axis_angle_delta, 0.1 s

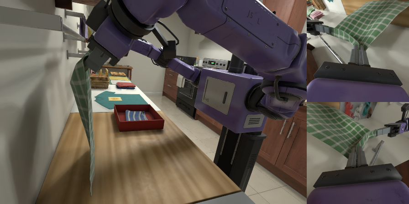R 700 51 359, 27 86 -43, -48 51 71, 6. L 695 266 362, 40 -71 -58, 39 71 -59, 5. Base. Camera 690 623 393, -33 -90 -30, -94 31 11

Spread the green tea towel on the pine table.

right position: -1.1 -0.1 -2.7; rotation: -0.33 0.89 -0.32 2.5; gripper: 0.5
left position: -1.1 0.0 -2.7; rotation: 0.12 0.99 0.12 2.2; gripper: 0.0
base: 0.0 0.0 0.0
